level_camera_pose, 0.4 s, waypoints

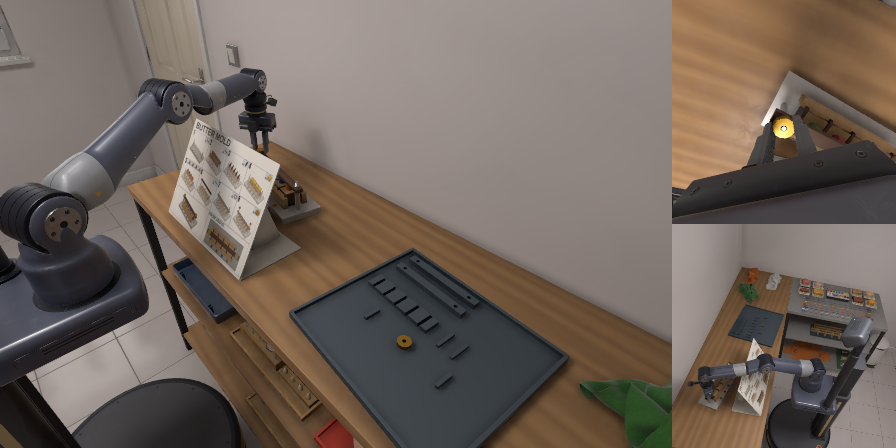R -257 530 1219, -1 100 1, 97 1 -23, 27. Base. Camera 649, 0 57 82, 100 0 0
R436633555499600501597501477027 B500500500

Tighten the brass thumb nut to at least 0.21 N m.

R436633554499600500594501535037
